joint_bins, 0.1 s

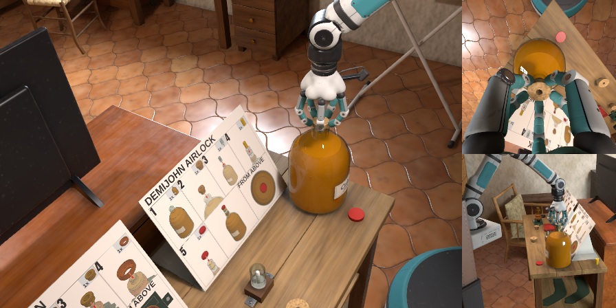R joints 24 27 105 0 47 -58, 537 -216 291, 0 0 -100, 83 55 0, 40, tips 0 -28 145, 26 -8 145, 16 23 145, -17 23 146, -26 -8 146. Torso joints 785. Base. Camera 838 658 1033, -5 -74 -68, -98 16 -10

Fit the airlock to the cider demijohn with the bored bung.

128 125 128 128 131 128 74 128 125 128 131 126 128 130 131 128 126 131 128 124 126 128 128 128 128 128
